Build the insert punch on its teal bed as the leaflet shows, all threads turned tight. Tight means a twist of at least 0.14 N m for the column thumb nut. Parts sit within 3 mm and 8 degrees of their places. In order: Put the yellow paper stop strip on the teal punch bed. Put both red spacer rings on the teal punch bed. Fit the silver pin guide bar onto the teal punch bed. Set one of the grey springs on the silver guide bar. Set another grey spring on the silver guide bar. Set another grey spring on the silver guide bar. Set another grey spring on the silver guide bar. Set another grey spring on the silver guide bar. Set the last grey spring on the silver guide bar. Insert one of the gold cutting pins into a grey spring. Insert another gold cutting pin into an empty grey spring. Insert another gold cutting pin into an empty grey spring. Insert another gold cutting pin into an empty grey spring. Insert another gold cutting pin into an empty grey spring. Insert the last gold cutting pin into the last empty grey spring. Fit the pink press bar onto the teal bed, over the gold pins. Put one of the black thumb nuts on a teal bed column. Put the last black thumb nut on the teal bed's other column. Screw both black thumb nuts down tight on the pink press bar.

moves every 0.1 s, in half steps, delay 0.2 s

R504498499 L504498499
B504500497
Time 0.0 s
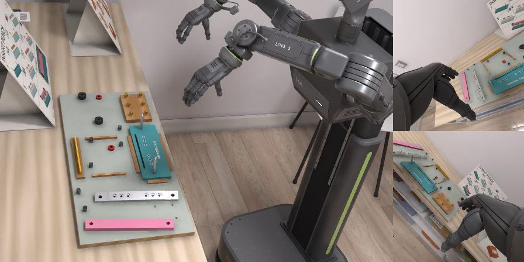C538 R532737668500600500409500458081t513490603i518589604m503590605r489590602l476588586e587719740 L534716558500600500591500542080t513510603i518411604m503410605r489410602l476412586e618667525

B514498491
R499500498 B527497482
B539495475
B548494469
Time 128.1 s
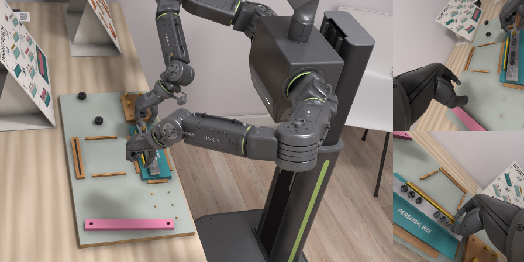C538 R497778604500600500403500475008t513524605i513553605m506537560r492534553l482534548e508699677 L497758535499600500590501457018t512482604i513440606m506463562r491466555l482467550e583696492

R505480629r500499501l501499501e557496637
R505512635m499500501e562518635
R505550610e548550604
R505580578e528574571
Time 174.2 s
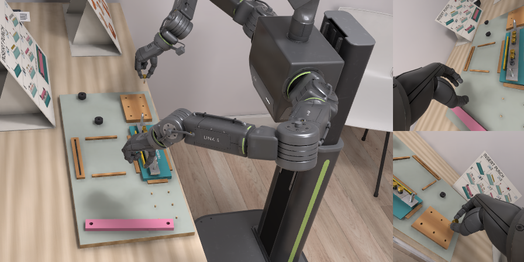C538 R494761641499600500403499475003t513527604i513548606m506537559r492534553l482533548e532705721 L497758535499600500590501457030t513482605i520439605m505439605r492466556l482467550e583696492

R526498358500500500500e428418330
R526498358e447420324
R526498358e464434324
R526500356e481442325
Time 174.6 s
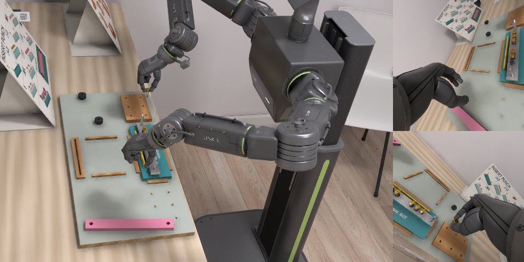C538 R497759619500600500403500475003t513527604i513548606m506537559r492534553l482533548e517693698 L497758535499600500590501457030t513482605i520439605m505439605r492466556l482467550e583696492

R526502358e492462332
R525510361e498486343
R524526365e499514353
R523548379e498540368
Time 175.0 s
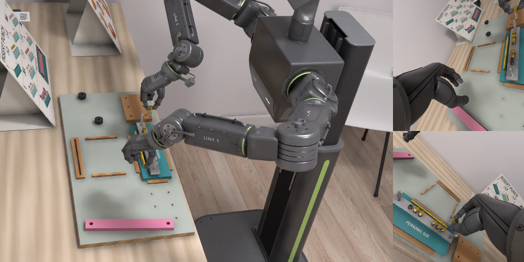C538 R501759596500600501403500475003t513527604i513548606m506537559r492534553l482533548e513683670 L497758535499600500590501457030t513482605i520439605m505439605r492466556l482467550e583696492

R518574408e496558394
R511586439
R507576470
R505554490e489552480
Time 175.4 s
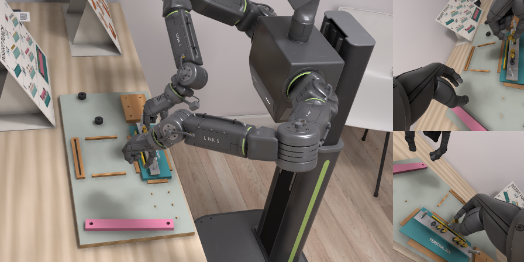C538 R504764578500600501403500475003t513527604i513548606m506537559r492534553l482533548e513686648 L497758535499600500590501457030t513482605i520439605m505439605r492466556l482467550e583696492

hold
hold
hold
R501500502
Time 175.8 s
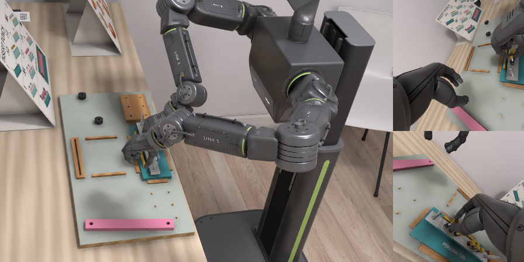C538 R506776572500600501403500475003t513527604i513548606m506537559r492534553l482533548e512694642 L497758535499600500590501457030t513482605i520439605m505439605r492466556l482467550e583696492

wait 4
R501498504
R500498506
hold
hold
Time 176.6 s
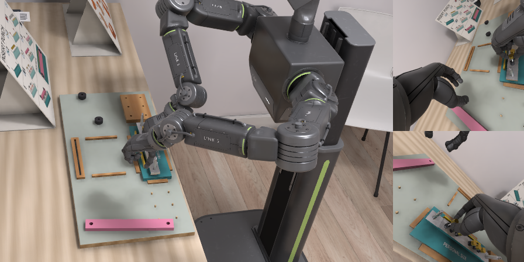C538 R505776572500600500403500475003t513527604i513548606m506537559r492534553l482533548e512695642 L497758535499600500590501457030t513482605i520439605m505439605r492466556l482467550e583696492

hold
hold
R503500501
hold
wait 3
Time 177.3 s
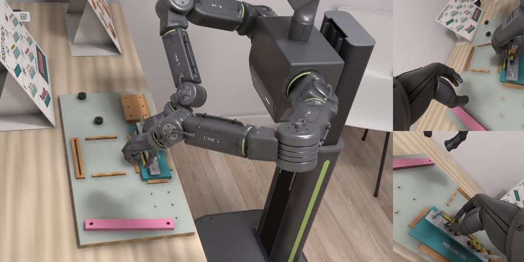C538 R505776573500600500403500475003t513527604i513548606m506537559r492534553l482533548e511695643 L497758535499600500590501457030t513482605i520439605m505439605r492466556l482467550e583696492

R501498502499500503500
R501498502499500504500
R501500502500500506500
R501500502500500506500
R501502502
R501504502
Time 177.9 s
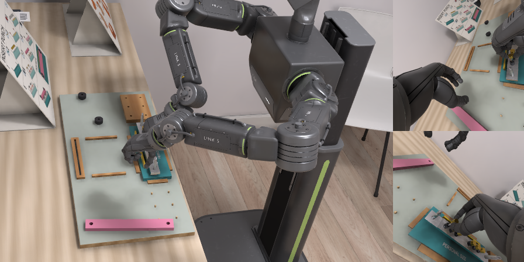C538 R505776573498600500403498475003t513527604i513548606m506537559r492534553l482533548e512695642 L497758535499600500590501457030t513482605i520439605m505439605r492466556l482467550e583696492

R503510501
R503516501
R503520501
R503520501
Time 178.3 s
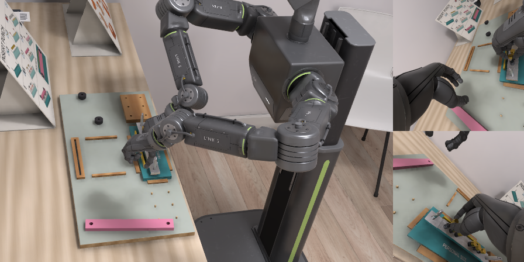C538 R505777572496600500403496475003t513527604i513548606m506537559r492534553l482533548e512695641 L497758535499600500590501457030t513482605i520439605m505439605r492466556l482467550e583696492

R501518502
R501516504
hold
hold
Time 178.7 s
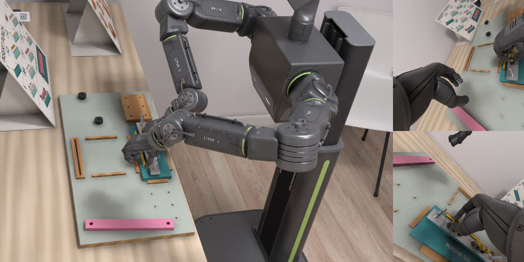C538 R505780572496600500403496475003t513527604i513548606m506537559r492534553l482533548e511698641 L497758535499600500590501457030t513482605i520439605m505439605r492466556l482467550e583696492

hold
hold
R503500501t501503499i500498499 L500510494500512500500t500503500i500497500m500497500
R501502502t500501500i500499500 L500524481500526500500t500506500i500494500m500494500
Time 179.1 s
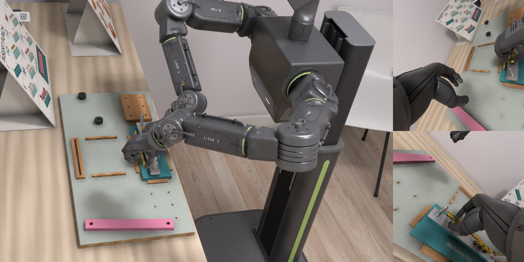C538 R505782573496600500403496475003t513527604i513548606m506537559r492534553l482533548e511699640 L497758535499600500590501457030t513482605i520439605m505439605r492466556l482467550e583696492

Rt500499500i500501500 L499538471500540500500m500495500
Rt500498500i500501500 L497546465500546500500
Rt500498500i500502500 L498550463500550500500
Rt500497500i500503500 L497550461500552500500
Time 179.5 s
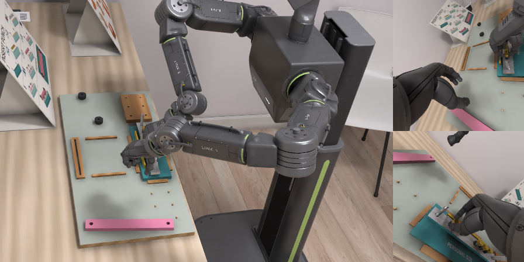C538 R505782572496600500403496475004t513526605i513549606m506537559r492534553l482533548e511699640 L496762532500600500584500445040t513487605i520434605m505434605r492466556l482467550e583699492

Rt500494500i499507500m500500501 L497550461500554500500
R503496501t500492500i499510500r500500502l500500501 L495550461500554500500
R503482501t500495500m500500502 L495550461499554503500
R501462504500498500500 L498550463499552503500
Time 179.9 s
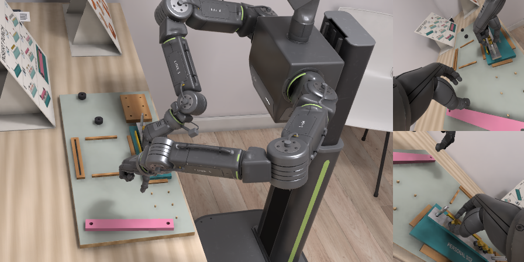C538 R505782572496600500403496475011t513522604i513554606m506537560r492534553l482533548e511699640 L496770525501600500565500424041t513488605i520433605m505434605r492466556l482467550e580708491

R499432509500492500500r500500501l501500501e504452526 L498550463499552503500e453536524
R495408516500482500500m500500501r500500501l501500501e506432549 L498550463500552500500
R483392537500472500500 L497550461500554500500
R470392561501464497500l500500501 L498548463498552501500
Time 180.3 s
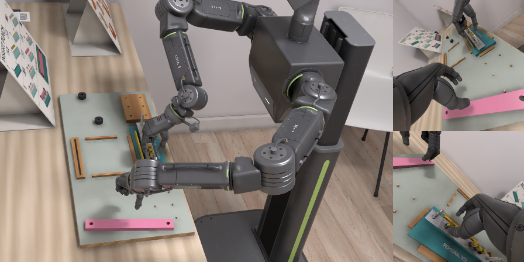C538 R505776573496600500404496473018t513518604i512560606m506537561r492534555l482533549e511696642 L495778519500600500541500409041t513488605i520433605m505434605r492466556l482467550e575715494

R453408587501460497500 L499544473498540501500
R443430608501458497500e512464661 L499536484498526501500
R437456620501460497500e517484665 L500524494
R435476627499462498500e526500658
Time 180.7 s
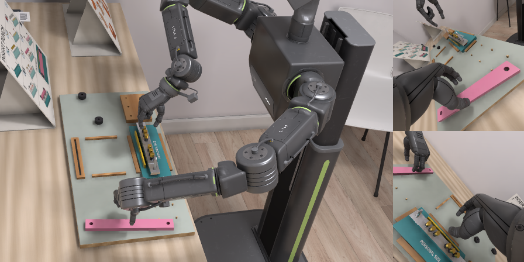C538 R499760582497600500411497455018t513518604i512561606m506537562r492534555l482533550e512685658 L494786513500600500516500401041t513488605i520433605m505434605r492466556l482467550e566720499

R432488630499466498500e531516650
R432496630501466497500e534538645
R430498631501466497500e539548635 L503498501
R430500631501464497500e541562621
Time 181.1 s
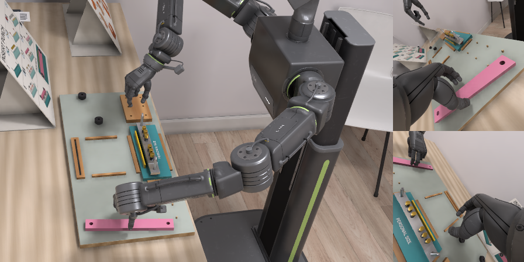C538 R489756601498600500422498438018t513518604i512561606m506537562r492534555l482533550e515683684 L494788512500600500512500401041t513488605i520433605m505434605r492466556l482467550e564722501

R431502627502464499500e541560602
R438504618500466500500e538552582
R452506594500474500500
R465508566
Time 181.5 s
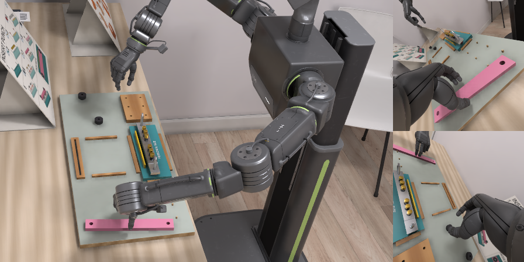C538 R477756621500600500435500424018t513518604i512561606m506537562r492534555l482533550e521692704 L494788512500600500513500401041t513488605i520433605m505434605r492466556l482467550e564723501

R481506538
hold
hold
hold
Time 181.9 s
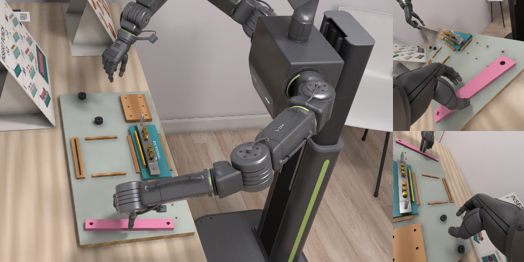C538 R471757632500600499442500419018t513518604i512561606m506537562r492534555l482533550e525697712 L494788512500600500513500401041t513488605i520433605m505434605r492466556l482467550e564722501

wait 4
R503498497
hold
hold
hold
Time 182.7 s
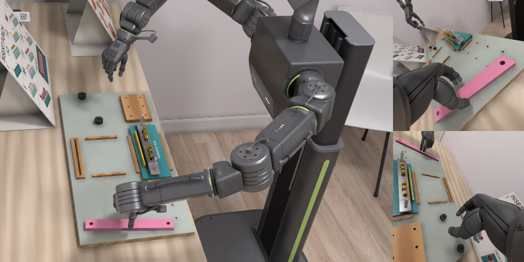C538 R471757632500600500442500419018t513518604i512561606m506537562r492534555l482533550e525697712 L494788512500600500513500401041t513488605i520433605m505434605r492466556l482467550e564722501

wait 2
Rt500497501i501504501m499500504
Rt500488501i502513501m499502517
Rt500479501i504522500m498518536
Rt500475498i503521498m498546538
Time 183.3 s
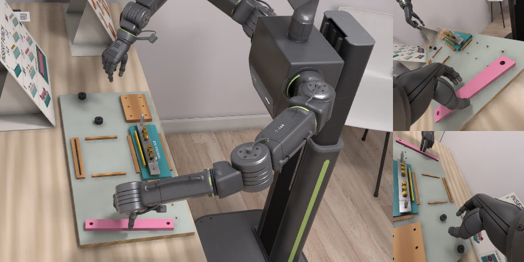C538 R471757632500600500442500419018t513518604i512561606m506537562r492534555l482533550e525697712 L494788512500600500513500401041t513488605i520433605m505434605r492466556l482467550e564722501

Ri505516497m501546526
Ri504509498m502537509
Rt500496499m502517500
hold
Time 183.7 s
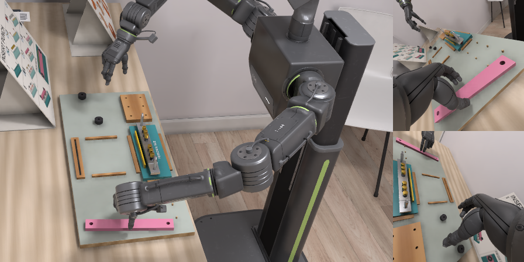C538 R471757632500600500442500419073t512494604i516585605m503573605r492534555l482533550e525697712 L494788512500600500513500401041t513488605i520433605m505434605r492466556l482467550e564722501

Rt500503501i501497501m500500499
Rt500511501i501490501m500493500 L505508503
Ri500486501m500487500 L509522503
Rt500512500i500487500m500487500 L509530503500502500500
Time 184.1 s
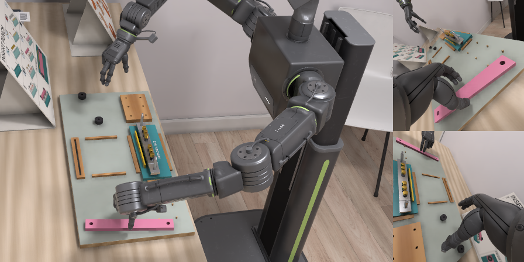C538 R471757632500600500442500419081t512490603i520589604m505589605r492534555l482533550e525697712 L494788512500600500513500401041t513488605i520433605m505434605r492466556l482467550e564722501

Rt500510500i500489500m500488500 L507530502
Rt500512500i500488500m500488500 L504520501
Rt500514500i500488500m500488500
Rt500502500i500499500m500498500
